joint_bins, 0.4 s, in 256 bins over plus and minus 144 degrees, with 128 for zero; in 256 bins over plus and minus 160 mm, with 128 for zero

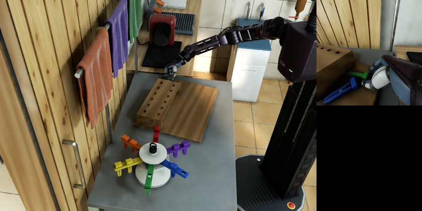R joints 21 59 -36 53 136 -30 -23, 515 -444 29, 33 62 -71, 88 -47 0, 8, tips 13 24 105, 13 52 106, 5 36 62, -8 34 55, -18 33 50. Torso joints 753. Base. Camera 1034 958 1093, -24 -72 -65, -95 30 2

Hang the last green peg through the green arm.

128 130 127 131 128 129 130 0 128 134 126 129 122 125 128 128 125 128 128 126 129 128 126 128 128 128 128
